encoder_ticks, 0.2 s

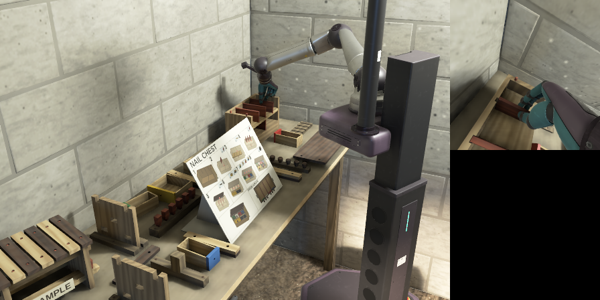R joints 27 76 61 74 75 -71 -56, 711 -19 161, 17 13 -98, 41 -91 -5, 3, tips 15 37 124, 24 55 126, 7 55 126, -10 42 57, -22 42 51. Torso joints 822. Base. Camera -1007 1295 930, 76 -49 -43, -55 -83 -3
2351,2912,2741,2892,2898,1240,1406,3,15,37,124,24,55,126,7,55,126,-10,42,57,-22,42,51,822,0,0,2048

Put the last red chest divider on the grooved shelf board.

2320,2906,2711,2906,2853,1219,1458,0,17,54,118,22,46,123,6,46,122,-11,42,57,-21,42,51,822,0,0,2048
